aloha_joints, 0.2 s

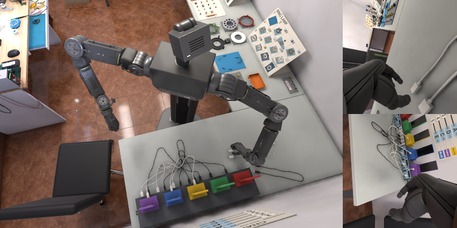R joints 2 101 -54 128 143 7 -113, 337 -340 966, 39 -18 -90, 42 91 0, 15, tips 13 20 105, 13 59 105, 6 37 62, -8 34 55, -18 33 50. L joints -16 69 -25 83 -74 78 -1, 213 413 826, 19 -41 -89, 92 39 2, 16, tips 13 -19 104, 13 -59 105, 5 -37 62, -8 -34 55, -18 -33 50. Torso joints 857. Base. Camera 585 119 2103, -36 -12 -93, -30 95 -1
[-0.284, 1.207, -0.432, 1.442, -1.298, 1.369, -0.022, 0.20, 0.013, -0.019, 0.104, 0.013, -0.059, 0.105, 0.005, -0.037, 0.062, -0.008, -0.034, 0.055, -0.018, -0.033, 0.050, 0.031, 1.769, -0.950, 2.237, 2.501, 0.116, -1.977, 0.19, 0.013, 0.020, 0.105, 0.013, 0.059, 0.105, 0.006, 0.037, 0.062, -0.008, 0.034, 0.055, -0.018, 0.033, 0.050, 0.857, 0.000, 0.000, 0.000]

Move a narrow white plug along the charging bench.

[-0.202, 1.189, -0.506, 1.393, -1.297, 1.409, -0.084, 0.19, 0.013, -0.019, 0.104, 0.012, -0.059, 0.106, 0.005, -0.036, 0.062, -0.008, -0.034, 0.056, -0.018, -0.033, 0.050, 0.033, 1.769, -0.953, 2.236, 2.498, 0.116, -1.976, 0.19, 0.013, 0.020, 0.105, 0.013, 0.059, 0.105, 0.006, 0.036, 0.061, -0.008, 0.034, 0.055, -0.018, 0.033, 0.049, 0.857, 0.000, 0.000, 0.000]
